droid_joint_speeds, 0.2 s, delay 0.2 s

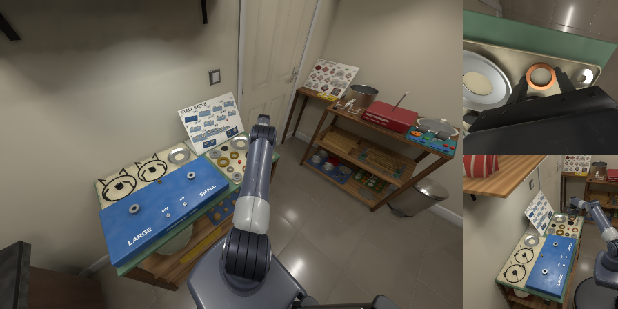R joints 52 78 28 0 74 10, 465 -528 18, 0 0 -100, -89 -47 0, 56. Torso joints 521. Base. Camera 3 99 729, 54 -46 -71, -64 -76 0

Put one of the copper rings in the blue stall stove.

[-0.13, -0.47, 0.66, 0.00, -0.18, -0.14, 0.59, 0.000, 0.000, 0.000, 0.00]
